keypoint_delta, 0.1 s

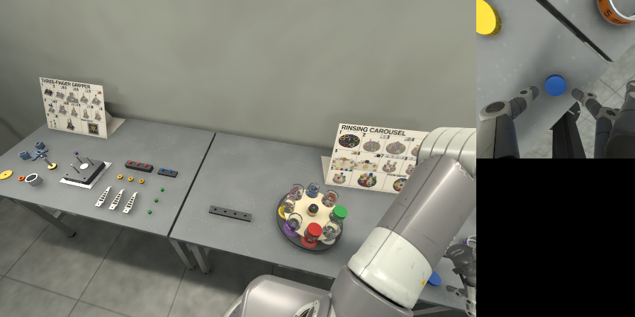R 698 802 177, 1 100 -2, 34 -2 -94, 62, tips 0 -44 176, 30 125 157, 0 41 178, -30 121 161. Base. Camera 854, 0 75 67, 100 0 0

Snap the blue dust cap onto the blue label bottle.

R499521500503500492497500508t500505500i500500501m500495500r500504496 B500500500
